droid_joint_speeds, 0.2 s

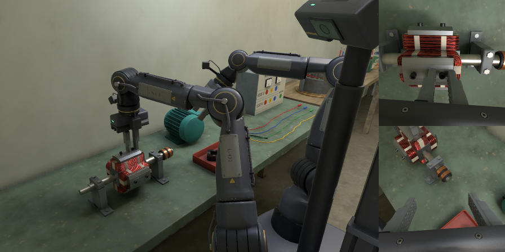R joints -49 4 -24 93 5 60 143, 439 -55 247, 35 51 -78, 83 -56 0, 80. L joints -53 54 -92 66 38 98 153, 513 184 168, 0 0 -100, -7 -100 0, 17. Torso joints 318. Base. Camera -178 607 599, 65 -64 -41, -70 -71 1

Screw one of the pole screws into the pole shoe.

[0.00, 0.00, 0.00, 0.00, 0.00, 0.00, 0.00, 0.27, 0.02, 0.11, -0.18, -0.02, 0.17, 0.09, 1.03, 1.00, 0.000, 0.000, 0.000, 0.00]
